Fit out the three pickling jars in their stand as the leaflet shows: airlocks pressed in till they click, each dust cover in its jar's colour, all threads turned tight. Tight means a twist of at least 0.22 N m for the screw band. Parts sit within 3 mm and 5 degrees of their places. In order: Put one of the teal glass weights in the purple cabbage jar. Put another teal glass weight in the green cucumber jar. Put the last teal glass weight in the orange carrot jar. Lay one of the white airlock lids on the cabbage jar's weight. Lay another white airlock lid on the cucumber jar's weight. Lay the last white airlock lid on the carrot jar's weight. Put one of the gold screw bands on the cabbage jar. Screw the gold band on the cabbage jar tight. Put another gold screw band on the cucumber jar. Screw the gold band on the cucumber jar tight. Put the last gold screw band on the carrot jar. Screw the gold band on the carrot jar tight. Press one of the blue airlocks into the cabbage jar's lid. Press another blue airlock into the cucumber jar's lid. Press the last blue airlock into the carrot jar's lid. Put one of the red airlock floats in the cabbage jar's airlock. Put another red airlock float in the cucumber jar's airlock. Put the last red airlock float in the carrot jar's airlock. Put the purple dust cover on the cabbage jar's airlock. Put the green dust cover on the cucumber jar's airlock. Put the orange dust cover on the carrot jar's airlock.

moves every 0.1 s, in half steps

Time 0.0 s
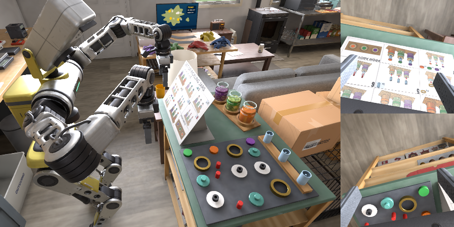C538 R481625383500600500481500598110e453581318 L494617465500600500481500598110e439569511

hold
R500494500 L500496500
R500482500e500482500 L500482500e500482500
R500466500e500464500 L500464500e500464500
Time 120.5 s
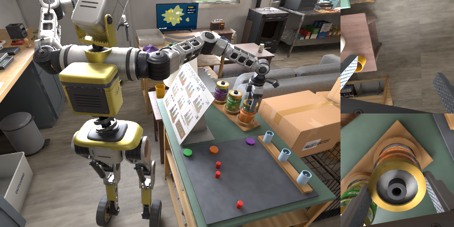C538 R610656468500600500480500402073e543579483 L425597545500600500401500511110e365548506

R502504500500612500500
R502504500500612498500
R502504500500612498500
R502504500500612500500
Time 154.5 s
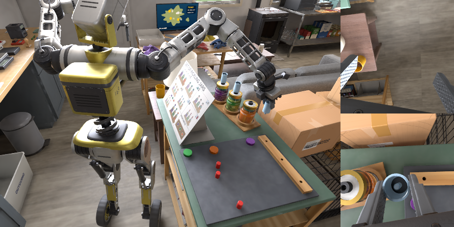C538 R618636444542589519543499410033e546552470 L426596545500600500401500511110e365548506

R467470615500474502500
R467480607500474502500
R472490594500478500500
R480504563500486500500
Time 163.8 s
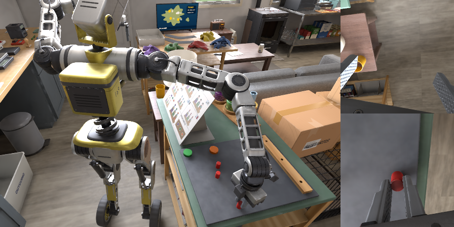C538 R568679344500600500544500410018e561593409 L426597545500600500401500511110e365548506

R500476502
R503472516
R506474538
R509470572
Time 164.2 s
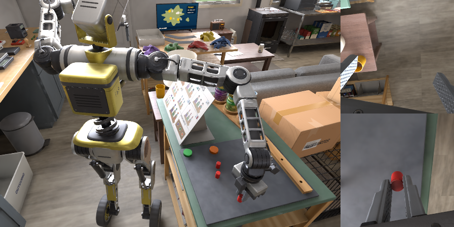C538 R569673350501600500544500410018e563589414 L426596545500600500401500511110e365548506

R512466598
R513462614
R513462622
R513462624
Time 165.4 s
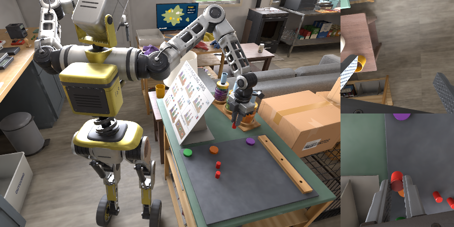C538 R577650424500600500544500410018e545550469 L426596545500600500401500511110e365548506

R511464624
R511462622
R509462623
R509462623
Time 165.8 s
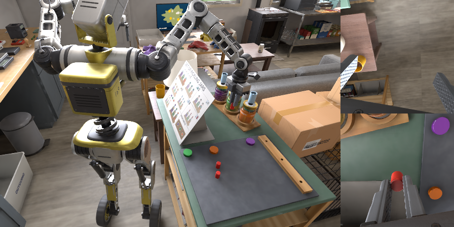C538 R580641454500600500544500410018e529548484 L426596545500600500401500511110e365548506

R509464623
R509464623
R509464625
R507464625
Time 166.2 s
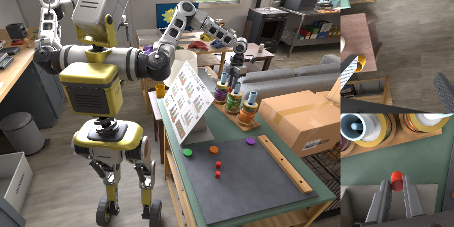C538 R582633480500600500544500410018e517550492 L426597545500600500401500511110e365548506

R507464623
R507466623
R507468623
R504476618
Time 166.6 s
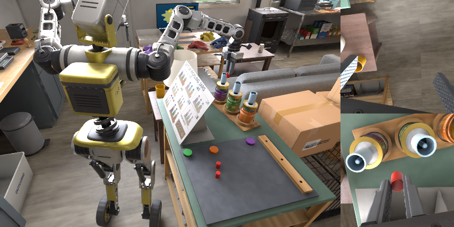C538 R584626507500600499544499410018e514555496 L426597545500600500401500511110e365548506

R503484605
R504500577
R503512544
R502512518
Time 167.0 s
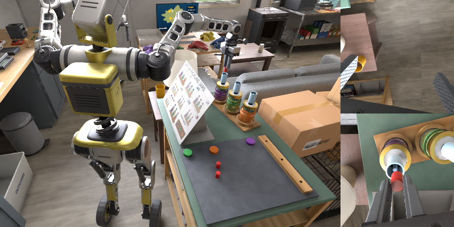C538 R584627521500600500544500410018e517560497 L426597545500600500401500511110e365548506

R501504506
hold
hold
R500510500
R500520500
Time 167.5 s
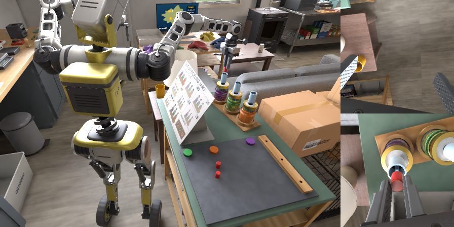C538 R584627521500600500544500410018e517561497 L426596545500600500401500511110e365548506

R500520500
R500514500
R500518500
R500526500
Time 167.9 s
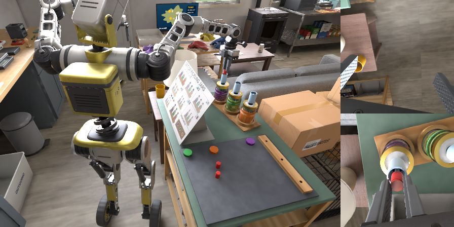C538 R584631521500600500544500410018e517563497 L426596545500600500401500511110e365548506

R500530500
R500528500
R500516498
R500506498
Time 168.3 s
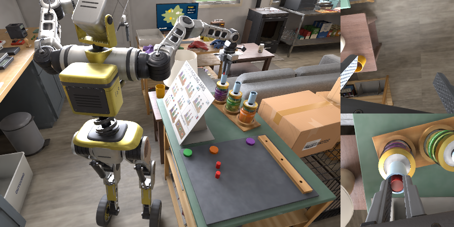C538 R584637521500600500544500410018e517566498 L426597545500600500401500511110e365548506

hold
hold
R500500502500500500510
R500500502500500500507
R500500500
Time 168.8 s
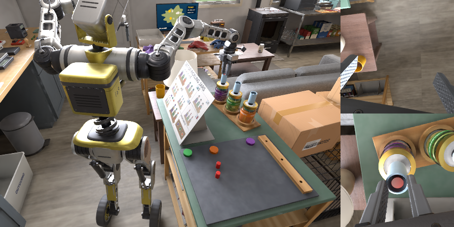C538 R584637521500600500544500410025e517566498 L426597545500600500401500511110e365548506

hold
hold
hold
R500486500
R502476498
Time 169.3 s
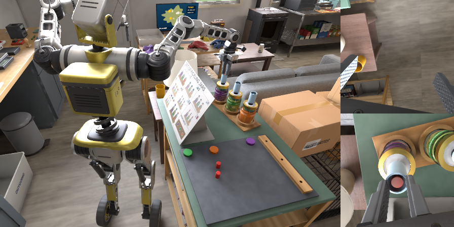C538 R584636521500600500544500410025e517565498 L426597545500600500401500511110e365548506

R505474483
R510478459
R516482427500502500500
R518486398500504500503e505460483
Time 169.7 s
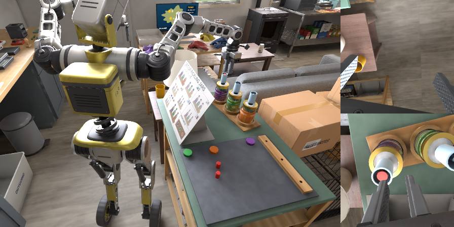C538 R585631515500600500543500410025e517561497 L426597545500600500401500511110e365548506

R516492380500504500500
R513500373500504500500
R508506370500504500500
R502512371498506500503
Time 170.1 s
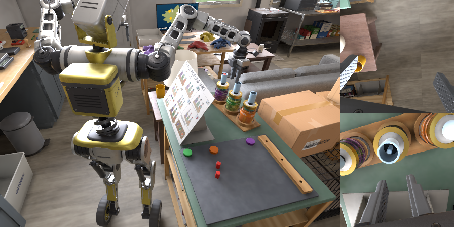C538 R588631486500600501540501408028e520553492 L426596545500600500401500511110e365548506

R496518370498506500500
R492522371
R486526374500504500500
R482530375500506500503
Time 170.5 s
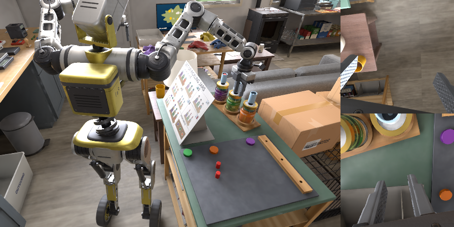C538 R586635458500600501537501407031e527549485 L426596545500600500401500511110e365548506

R477534378498506500500
R473538379498504500500
R468542382498504500500
R464546385500504500500
